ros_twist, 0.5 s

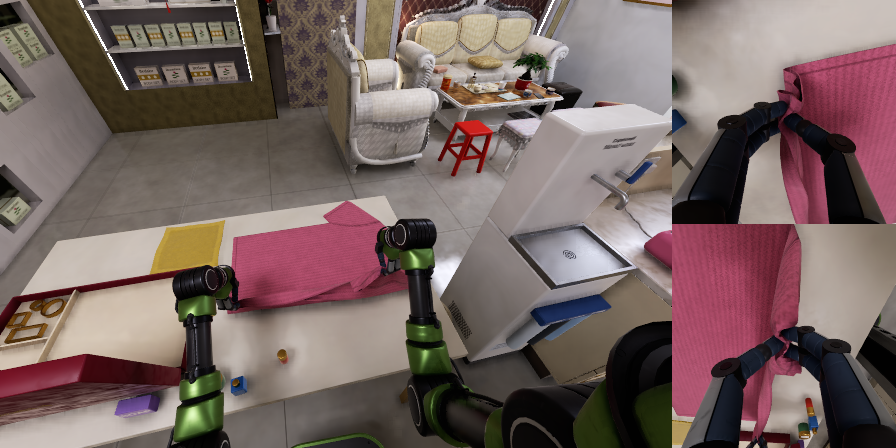R 555 -231 174, 0 0 -100, -96 -29 1, 0, tips 0 -8 145, 12 5 146, -12 5 146. L 554 245 90, 0 0 -100, 97 -22 0, 0, tips 0 8 145, 12 -4 146, -12 -5 147. Base. Head -9 46. Camera 113 -12 851, 69 -10 -72, -15 -99 0

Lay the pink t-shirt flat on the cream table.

right_twist: {linear: {x: 0.103, y: 0.008, z: -0.049}, angular: {x: 0.00, y: 0.00, z: 0.00}}
right_gripper: {position: 0.001}
right_thumb: {thumb_x: 0.000, thumb_y: 0.000, thumb_z: 0.000}
right_index: {index_x: 0.000, index_y: 0.000, index_z: 0.000}
right_middle: {middle_x: 0.000, middle_y: 0.000, middle_z: 0.000}
left_twist: {linear: {x: 0.044, y: 0.005, z: -0.017}, angular: {x: -0.01, y: 0.14, z: 0.00}}
left_gripper: {position: 0.000}
left_thumb: {thumb_x: 0.000, thumb_y: 0.000, thumb_z: 0.000}
left_index: {index_x: 0.000, index_y: 0.000, index_z: 0.000}
left_middle: {middle_x: 0.000, middle_y: 0.000, middle_z: 0.000}
cmd_vel: {linear: {x: 0.000, y: 0.000}, angular: {z: 0.000}}
head: {pan: 0.00, tilt: 0.00}
